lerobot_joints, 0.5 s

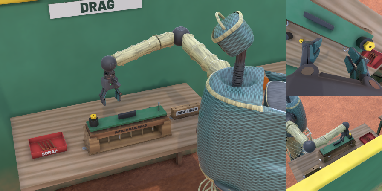R joints 106 50 72 105 -81 -82 96, 741 -244 1019, 0 0 -100, 69 72 0, 80. Torso joints 673. Camera 27 1431 2116, 25 -82 -51, -96 -29 0
{"j1.pos": 106.0, "j2.pos": 50.1, "j3.pos": 72.2, "j4.pos": 104.5, "j5.pos": -81.5, "j6.pos": -82.1, "j7.pos": 95.9, "grip.pos": 71, "t1.pos": 673.5}

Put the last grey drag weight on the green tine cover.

{"j1.pos": 107.9, "j2.pos": 66.4, "j3.pos": 71.7, "j4.pos": 111.8, "j5.pos": -83.8, "j6.pos": -85.8, "j7.pos": 38.3, "grip.pos": 71, "t1.pos": 673.5}
